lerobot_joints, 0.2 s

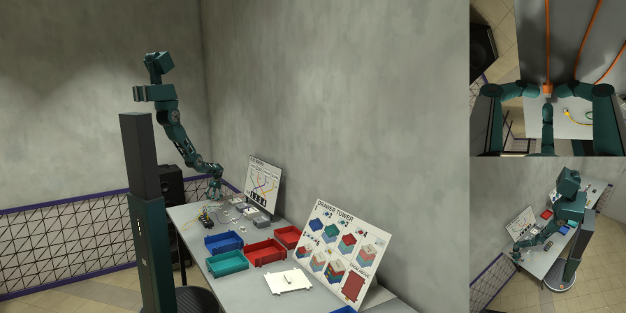R joints -14 24 47 34 -55 134, 459 164 8, -27 5 -96, -64 -76 14, 28, tips 0 -23 136, 19 11 136, -20 11 137. Torso joints 821. Base. Camera -850 -1581 825, 65 73 -23, 74 -67 -6
{"j1.pos": -14.1, "j2.pos": 24.4, "j3.pos": 46.5, "j4.pos": 34.1, "j5.pos": -54.8, "j6.pos": 133.8, "grip.pos": 19, "thumb_x.pos": 0.0, "thumb_y.pos": -22.6, "thumb_z.pos": 136.5, "index_x.pos": 19.1, "index_y.pos": 11.0, "index_z.pos": 136.5, "middle_x.pos": -19.5, "middle_y.pos": 11.3, "middle_z.pos": 136.5, "t1.pos": 821.0, "forward.pos": 0.0, "left.pos": 0.0, "turn_left.pos": 0.0}

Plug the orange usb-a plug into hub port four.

{"j1.pos": -14.1, "j2.pos": 25.0, "j3.pos": 44.1, "j4.pos": 34.9, "j5.pos": -53.2, "j6.pos": 132.4, "grip.pos": 19, "thumb_x.pos": 0.0, "thumb_y.pos": -23.1, "thumb_z.pos": 136.5, "index_x.pos": 19.1, "index_y.pos": 11.5, "index_z.pos": 136.6, "middle_x.pos": -19.1, "middle_y.pos": 10.9, "middle_z.pos": 136.0, "t1.pos": 821.0, "forward.pos": -0.2, "left.pos": 0.0, "turn_left.pos": 0.0}
